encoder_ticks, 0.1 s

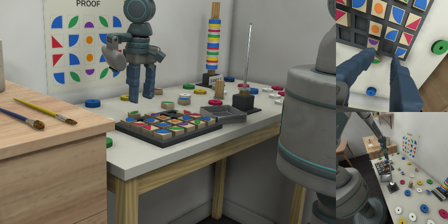R joints -24 44 105 -3 28 34, 537 224 87, 5 0 -100, 13 99 1, 42. Torso joints 229. Base. Camera -150 1013 348, 56 -78 -28, -80 -59 4
1771,2552,3240,2019,2365,2432,42,229,0,0,2048

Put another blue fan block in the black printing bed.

1841,2537,3269,2041,2349,2309,42,229,0,0,2048
